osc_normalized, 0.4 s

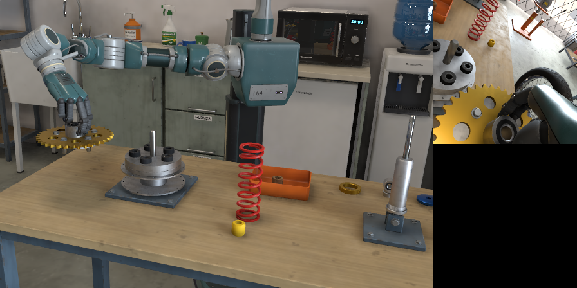R 436 -594 182, 1 0 -100, 79 62 1, 38, tips 15 18 124, 23 71 125, 5 72 125, -10 42 56, -22 42 51. Camera 1589 -503 539, -92 21 -33, 21 98 3

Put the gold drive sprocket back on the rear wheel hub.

[-0.033, 0.503, 0.274, -0.002, -0.001, 0.023, 0.51, -0.006, 0.005, -0.004, 0.000, 0.000, 0.000, 0.000, 0.000, 0.000, 0.003, 0.009, -0.009, 0.000, 0.000, 0.000]
